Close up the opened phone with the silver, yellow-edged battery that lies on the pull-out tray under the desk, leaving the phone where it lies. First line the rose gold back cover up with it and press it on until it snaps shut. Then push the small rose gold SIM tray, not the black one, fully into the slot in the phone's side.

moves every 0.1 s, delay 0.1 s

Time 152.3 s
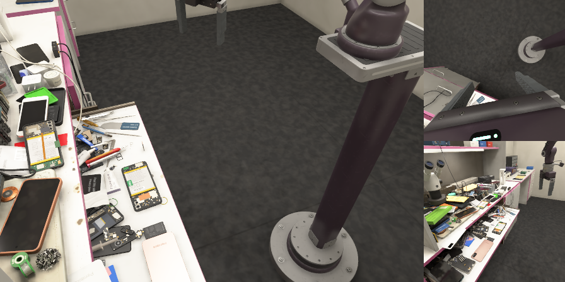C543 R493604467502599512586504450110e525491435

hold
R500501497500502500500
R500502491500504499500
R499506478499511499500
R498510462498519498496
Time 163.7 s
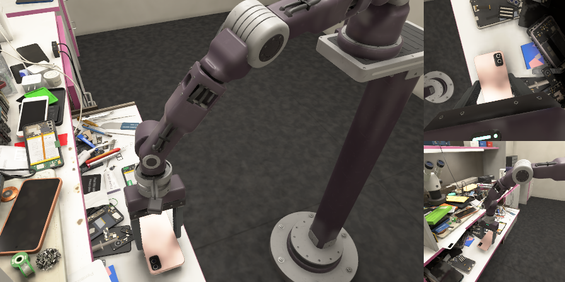C543 R472662346496599484409490460074e515551363

R481497549502499498500
R480500550
R481501551501499499500
R481502550502500498500
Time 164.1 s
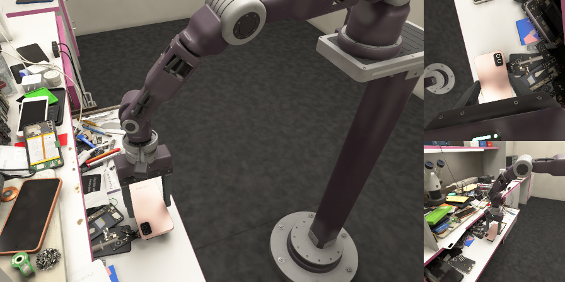C543 R464659365499599485409493459074e508549375

R483506544
R485511537502500499500
R490515524501499500500
R495516511
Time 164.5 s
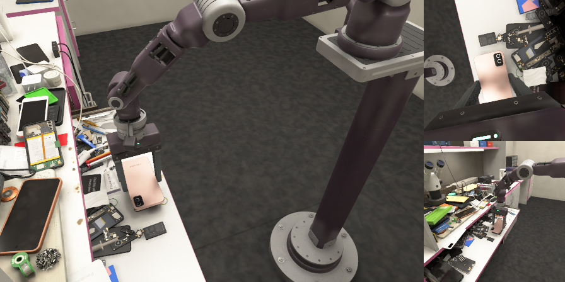C543 R457661382501599487409496459074e503556388

R498511504
R499505501
hold
R500501499
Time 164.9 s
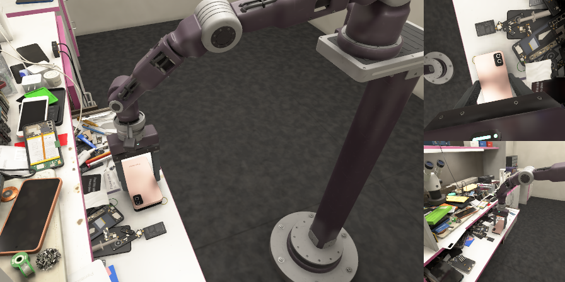C543 R455666387502599488409496458074e503562391

hold
hold
hold
R500501500
R500503500
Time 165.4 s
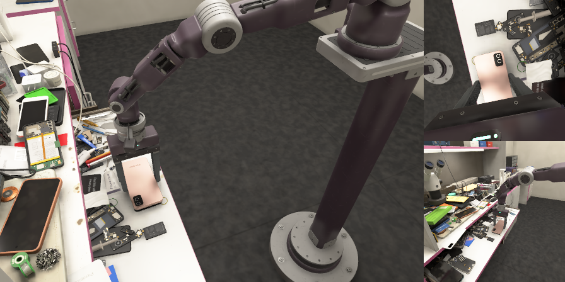C543 R455666386501599488409496458074e503562390

R500504500
R500504500
R500504500
hold
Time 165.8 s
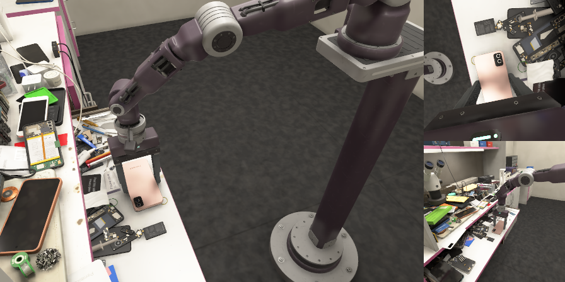C543 R455668386501599488409496458074e503564391

R499501500
R498500501
hold
R499500501
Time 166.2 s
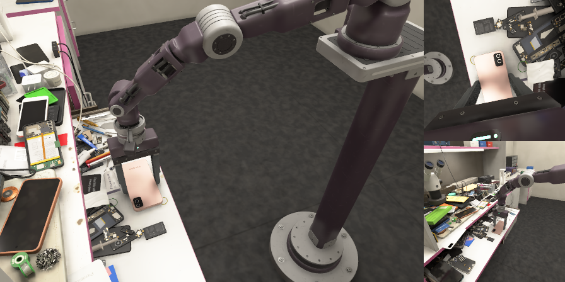C543 R455669387502599488409496458074e503565391

R499500500501500499500
R499500500502500498500
R499501500501500498500
R499502500501500498500
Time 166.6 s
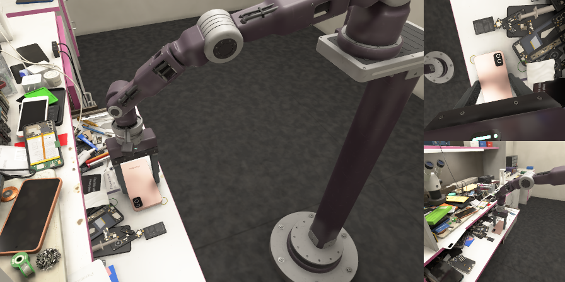C543 R455668387503599489409498458074e504567392

R499501500500500498500
R500501500499500499500
R500502501498500500500
R500502500498500500500
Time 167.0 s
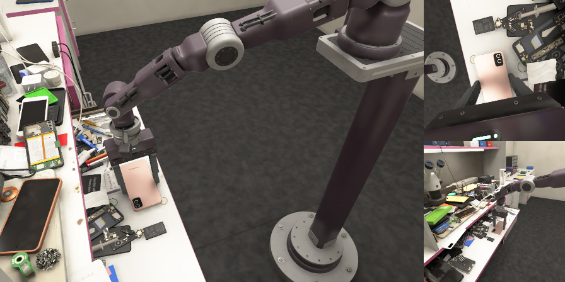C543 R454669387506599489409500458074e504572393

R500502500
R500502500
R500502500
R500503500
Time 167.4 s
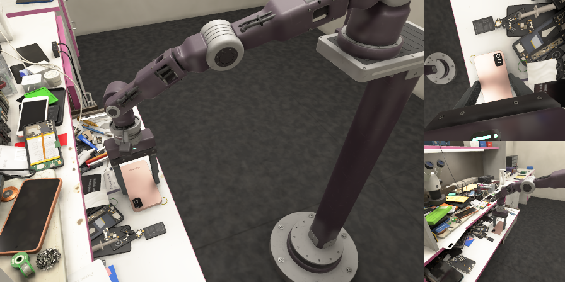C543 R454669387506599487409500458074e505573394

hold
hold
R500502500
R500502500500500500510
R500501500
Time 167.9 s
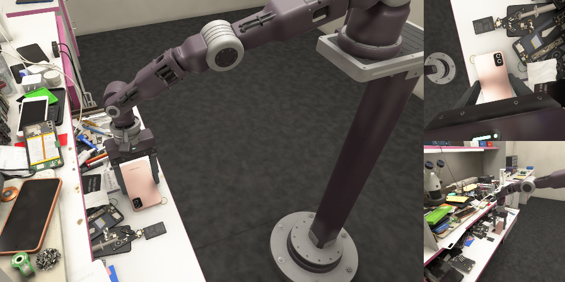C543 R454669387506599488409500458074e505573394

R500500500500500500516
hold
R500499500
hold
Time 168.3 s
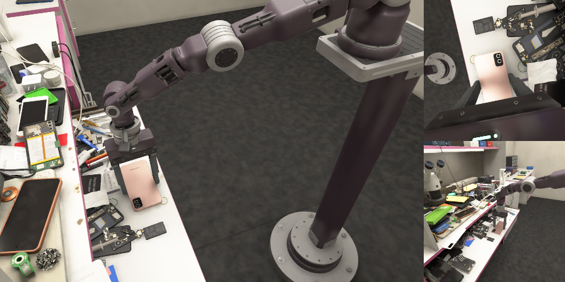C543 R455669387506599488409500458074e505574395

hold
hold
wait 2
R500496500
R500491500500501500497
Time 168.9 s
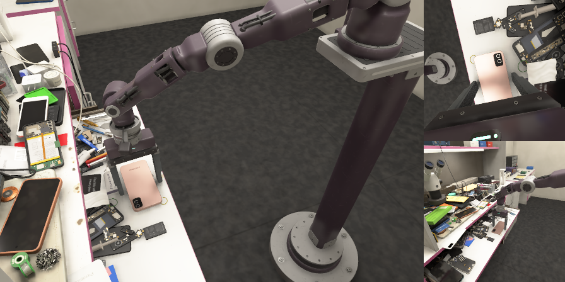C543 R455669387506599488409500458090e504573394

R500482503500504500500
R502475507501509500500
R505476515502518500500
R506481521503526501500
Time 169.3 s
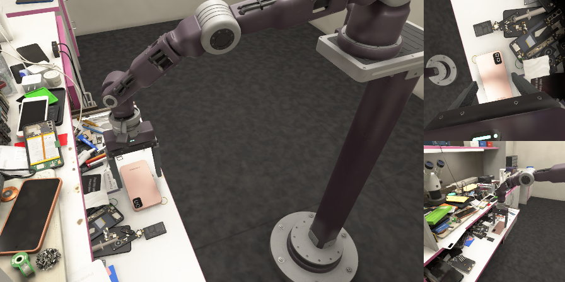C543 R455662388505599487407500464090e502561392

R507485527502531504485e500464496
R507486531501533506476
R506488533498534507500
R504492532495534508491
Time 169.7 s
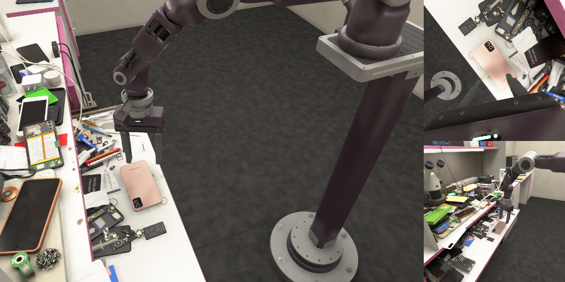C543 R457656397496599489400496500063e501545391

R503496530492533509500
R502499529489533510492
R501502528486532510500
R501505525485529509493
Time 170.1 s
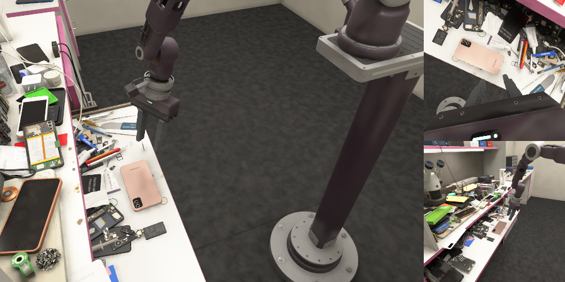C543 R458653411474596486417485554046e500535408

R501506521485525508500
R500505517486521507500
R495503516486518507495e542545581
R492507513488515507500e527536541
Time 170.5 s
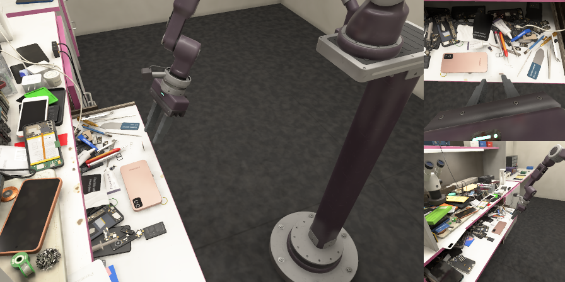C543 R459656420458588481445492583039e509544455

R492513509491512506500e513526516
R492514502495507504500e502518501
R493513499e496512494
R496509498e495506493
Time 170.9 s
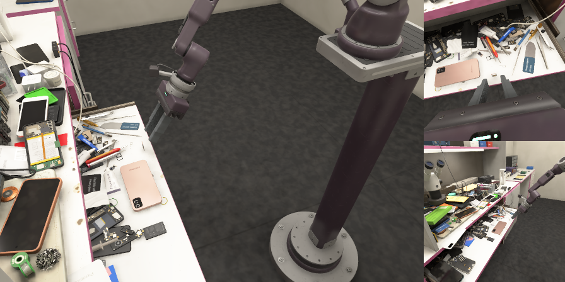C543 R456660424448582478461500592034e516555465

R498505499500500500497e497502495
R499502499500500500497e498501498
Re500500499
hold
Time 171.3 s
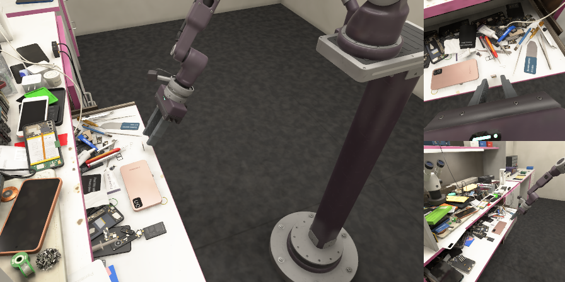C543 R455662424447582478461500592034e514556462

hold
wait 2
R498502499
R496505498500500500495
R495508498
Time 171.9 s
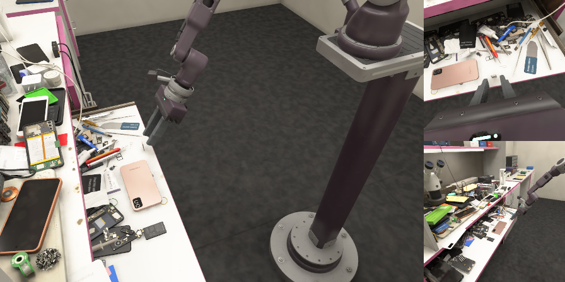C543 R454663424447582478461500592031e514557462

R495509498500500500495
R496507498
R497504499
R499502500500500500496
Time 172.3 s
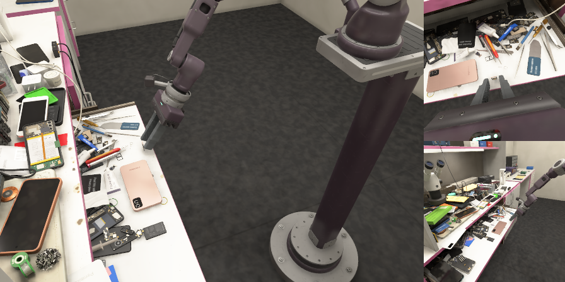C543 R452666423447582477461500592026e512559459

hold
R500500500
R500500500500500500495
hold
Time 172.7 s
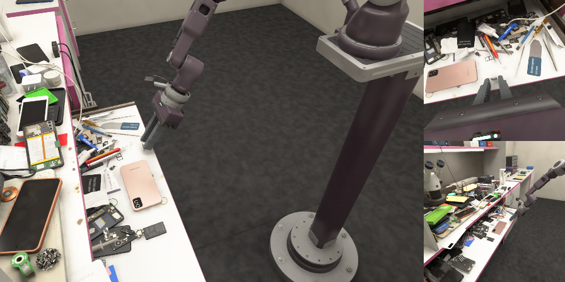C543 R452667423447582477461500592022e512559458

R500500500500500500495
hold
R500500500500500500495
hold
R500500500500500500495
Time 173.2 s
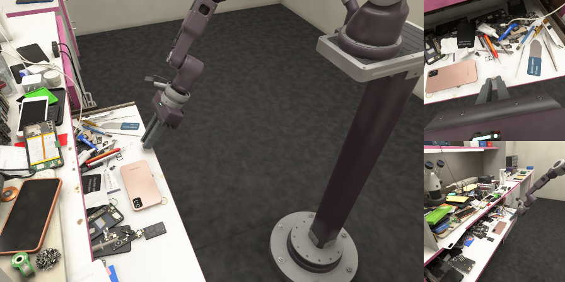C543 R452666423447582477461500592014e512559458

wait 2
R500496500
R500492499501499500500
R501489497504496501500
R502487495509492501500
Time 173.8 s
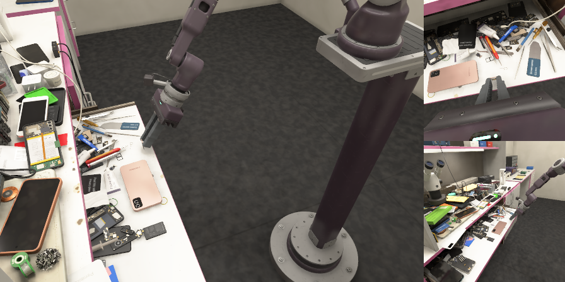C543 R452664422447582478460499592014e512558459

R504489492513488501500
R505492489517484501500
R506493486522480502500
R507493484527476503500
